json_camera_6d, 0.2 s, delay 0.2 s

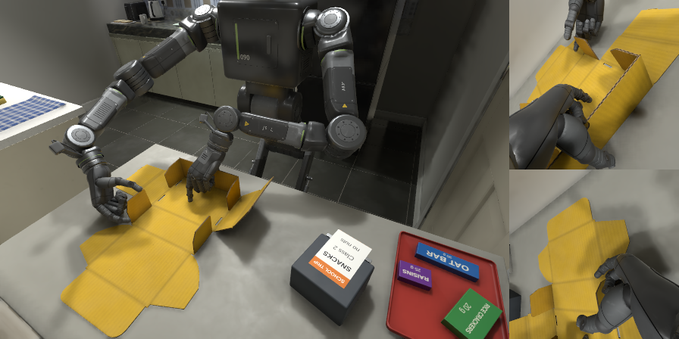R -317 90 673, 94 33 -1, -33 94 -2, 47, tips 15 4 124, 15 89 124, 6 44 74, -10 40 66, -21 39 59. L -144 58 781, 6 77 63, 73 -47 50, 67, tips 16 8 123, 15 -104 124, 6 -44 74, -10 -40 66, -22 -39 60. Base. Camera 537, -3 -79 -62
{"right": {"position": [-0.317, 0.090, 0.673], "rotation": [-0.001, -0.023, -1.000, -0.331, 0.943, -0.021], "gripper": 0.047, "thumb": [0.015, 0.004, 0.124], "index": [0.015, 0.089, 0.124], "middle": [0.006, 0.044, 0.074], "ring": [-0.010, 0.040, 0.066], "little": [-0.021, 0.039, 0.059]}, "left": {"position": [-0.144, 0.058, 0.781], "rotation": [-0.682, -0.432, 0.591, 0.729, -0.468, 0.500], "gripper": 0.067, "thumb": [0.016, 0.008, 0.123], "index": [0.015, -0.104, 0.124], "middle": [0.006, -0.044, 0.074], "ring": [-0.010, -0.040, 0.066], "little": [-0.022, -0.039, 0.060]}, "base": [0.000, 0.000, 0.000]}

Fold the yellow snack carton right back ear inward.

{"right": {"position": [-0.314, 0.092, 0.681], "rotation": [-0.006, -0.006, -1.000, -0.324, 0.946, -0.004], "gripper": 0.047, "thumb": [0.015, 0.004, 0.124], "index": [0.015, 0.089, 0.125], "middle": [0.006, 0.044, 0.074], "ring": [-0.010, 0.040, 0.066], "little": [-0.022, 0.039, 0.059]}, "left": {"position": [-0.140, 0.067, 0.790], "rotation": [-0.678, -0.435, 0.593, 0.729, -0.506, 0.461], "gripper": 0.052, "thumb": [0.014, 0.007, 0.123], "index": [0.018, -0.091, 0.127], "middle": [0.006, -0.044, 0.075], "ring": [-0.010, -0.040, 0.066], "little": [-0.021, -0.039, 0.060]}, "base": [0.000, 0.000, 0.000]}
